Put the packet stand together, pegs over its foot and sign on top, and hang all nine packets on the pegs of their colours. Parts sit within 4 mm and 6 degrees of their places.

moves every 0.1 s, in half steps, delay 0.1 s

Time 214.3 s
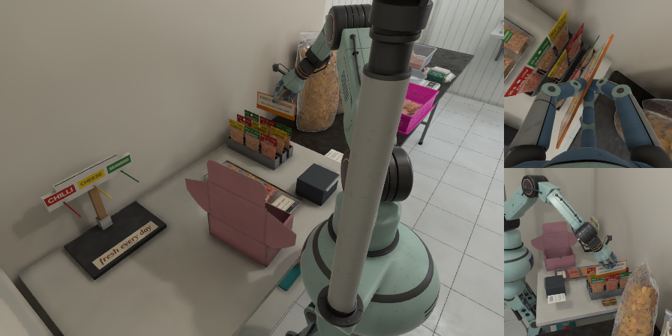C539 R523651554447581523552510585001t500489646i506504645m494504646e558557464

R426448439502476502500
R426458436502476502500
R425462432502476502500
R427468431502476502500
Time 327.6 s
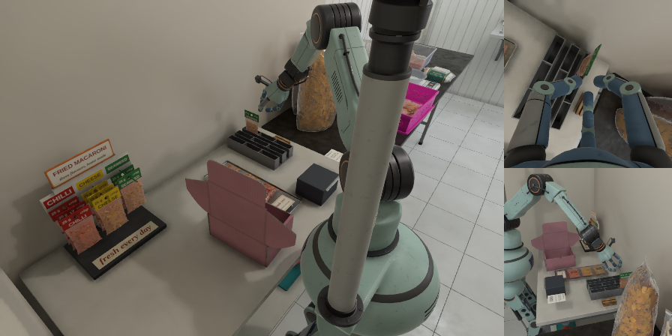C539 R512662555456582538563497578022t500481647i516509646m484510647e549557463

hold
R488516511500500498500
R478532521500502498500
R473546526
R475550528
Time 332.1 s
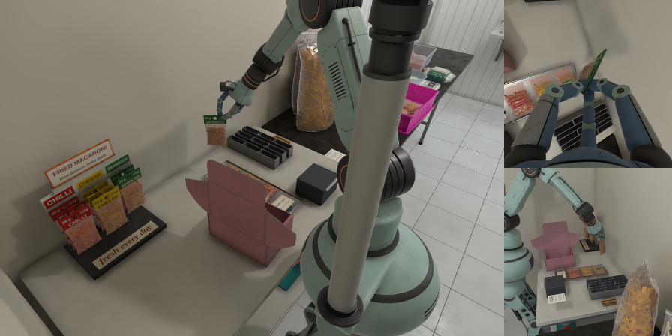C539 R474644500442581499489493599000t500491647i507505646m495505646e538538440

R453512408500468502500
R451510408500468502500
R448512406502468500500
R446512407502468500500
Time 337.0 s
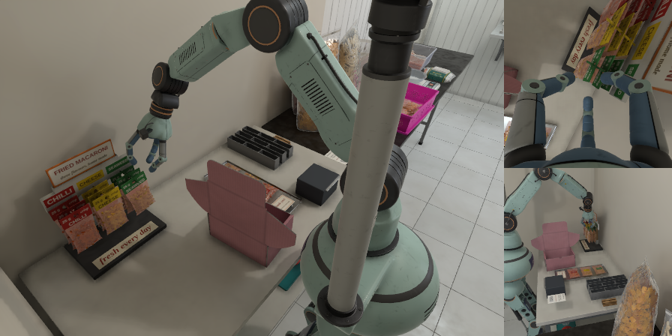C539 R425644440464589473424489564045t500469646i526515646m474515647e510543421

R576434460
R576438452
R568444453
R552456465
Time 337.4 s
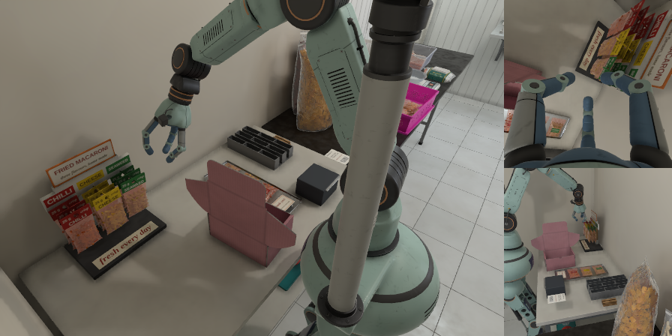C539 R441630432464589474424488564045t500469646i526515646m474515647e526530412

R534472477
R516488489
hold
R498502500500500498500
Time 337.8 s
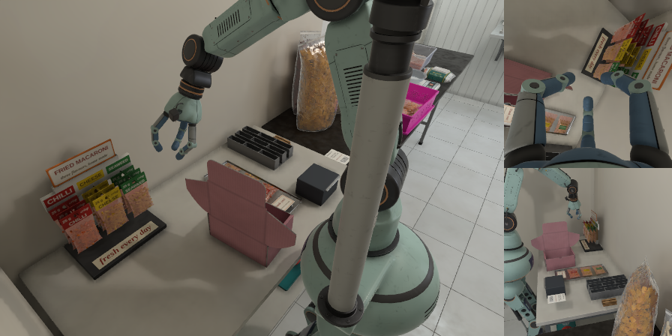C539 R448625428464589473424489564045t500469646i526515646m474515647e535525407

hold
R500500500
hold
hold
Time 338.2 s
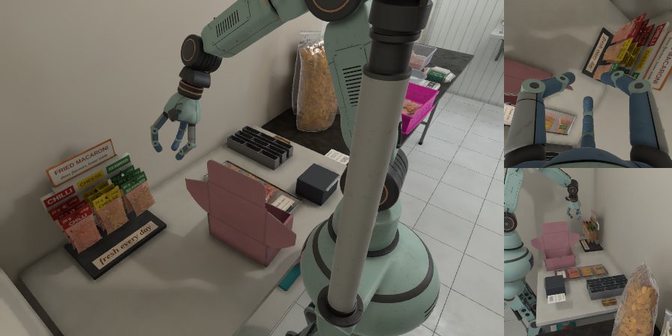C539 R448625428465590473424489564045t500469646i526515646m474515647e535525407

hold
hold
hold
hold
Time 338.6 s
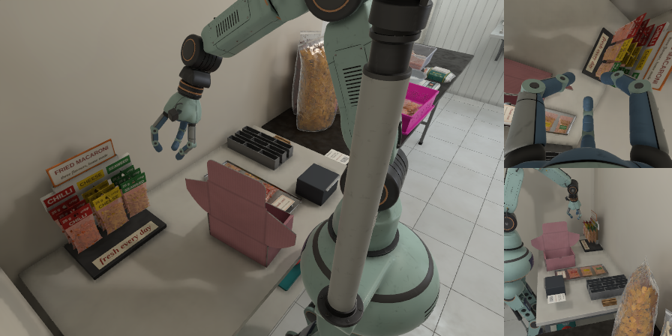C539 R448625428465590473424489564045t500469646i526515646m474515647e535525407

hold
hold
hold
hold
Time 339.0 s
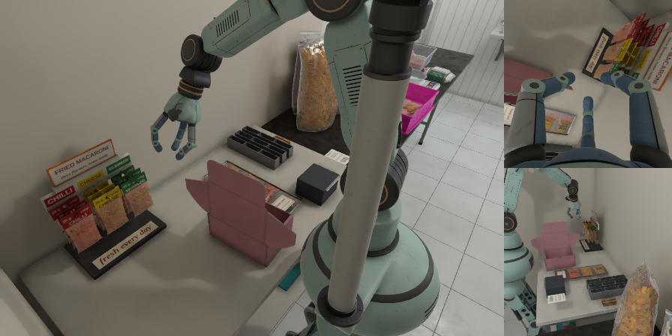C539 R448625428465590473424489564045t500469646i526515646m474515647e535525407

hold
hold
hold
hold
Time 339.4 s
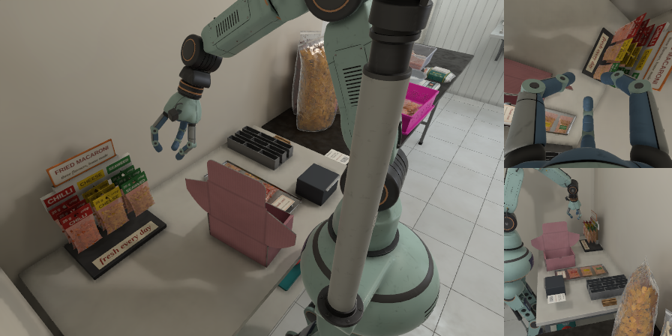C539 R448625428465590473424489564045t500469646i526515646m474515647e535525407

hold
hold
hold
hold
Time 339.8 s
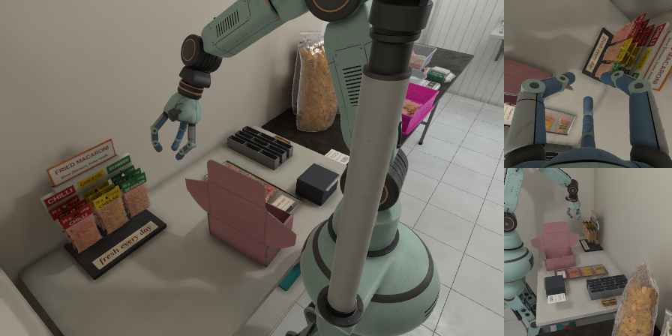C539 R448625428465590473424489564045t500469646i526515646m474515647e535525407

hold
hold
hold
hold
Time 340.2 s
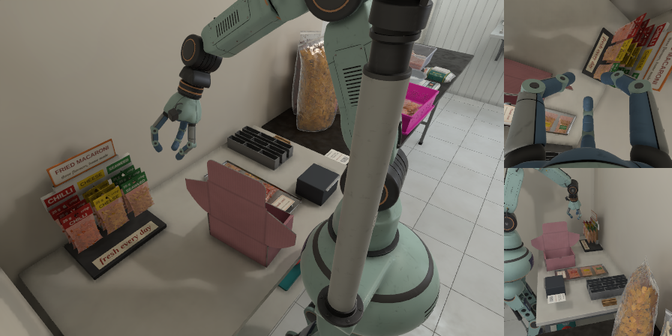C539 R448625428465590473424489564045t500469646i526515646m474515647e535525407

hold
hold
hold
hold
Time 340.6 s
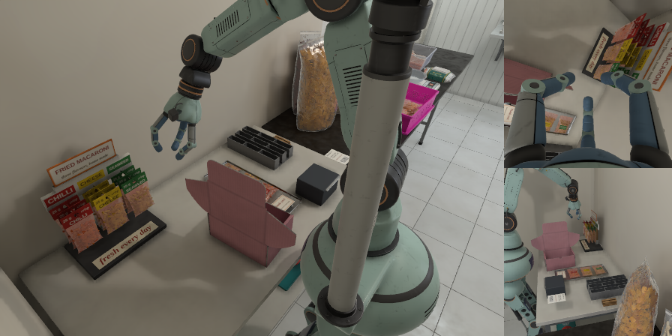C539 R448625428465590473424489564045t500469646i526515646m474515647e535525407

hold
hold
hold
hold
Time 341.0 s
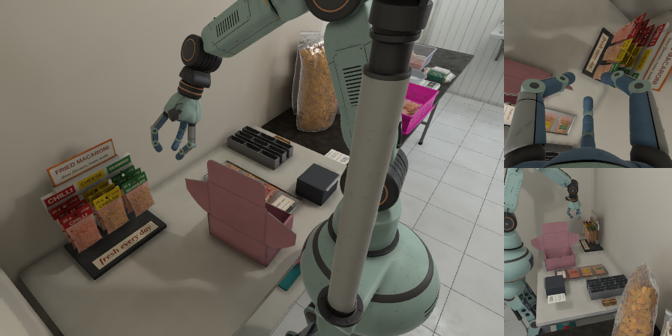C539 R448625428465590473424489564045t500469646i526515646m474515647e535525407

done
